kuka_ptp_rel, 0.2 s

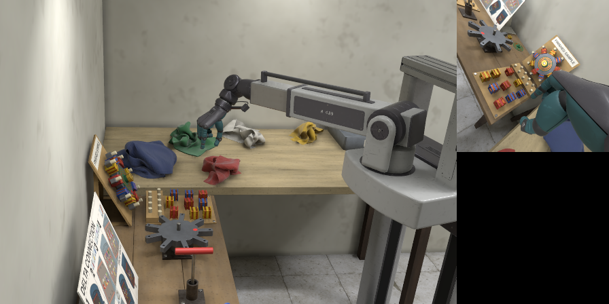R joints 67 86 145 36 -79 -83, 399 -537 201, 0 0 -100, 98 19 0, 24, tips 15 18 122, 15 76 123, 6 37 87, -9 31 79, -19 32 71. Torso joints 715. Base. Camera 1131 1182 986, -39 -83 -40, -91 40 7

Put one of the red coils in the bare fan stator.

PTP_REL {A1 -3.86, A2 -1.80, A3 -7.7, A4 0.24, A5 2.81, A6 0.77}
GRIP(21.7)
SET_thumb({thumb_x -0.1, thumb_y -3.3, thumb_z 0.0})
SET_index({index_x 0.1, index_y -2.4, index_z -0.1})
